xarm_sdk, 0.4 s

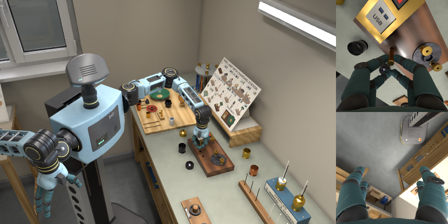R 271 -389 425, 0 0 -100, 0 100 0, 112, tips 19 -66 131, 19 66 131, -19 66 131, -19 -66 131. L 425 373 106, 0 0 -100, 99 15 0, 6, tips 19 9 130, 19 -13 131, -19 -6 130, -19 5 130. Base. Camera 854 -699 1175, -41 69 -59, 86 51 0
right.set_servo_cartesian([271.0, -389.0, 424.6, 180.0, -0.1, -180.0])
right.set_gripper_position(850)
right.move_thumb(18.6, -65.9, 131.2)
right.move_index(18.6, 65.7, 131.2)
right.move_middle(-18.6, 65.7, 131.2)
right.move_ring(-18.6, -65.7, 131.2)
left.set_servo_cartesian([425.3, 373.5, 106.4, 180.0, 0.1, 98.7])
left.set_gripper_position(46)
left.move_thumb(18.7, 9.3, 130.3)
left.move_index(18.6, -12.9, 130.6)
left.move_middle(-18.6, -5.6, 130.1)
left.move_ring(-18.6, 5.1, 130.0)
base.move(0.0, 0.0, 0.0)

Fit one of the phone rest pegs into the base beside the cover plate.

right.set_servo_cartesian([271.3, -388.9, 424.5, 180.0, -0.1, -179.9])
left.set_servo_cartesian([426.4, 374.6, 95.5, 181.0, 0.1, 98.7])
left.set_gripper_position(0)
left.move_thumb(18.7, -1.4, 124.7)
left.move_index(18.6, 6.3, 121.3)
left.move_middle(-18.6, 10.5, 120.8)
left.move_ring(-18.6, -10.8, 120.8)
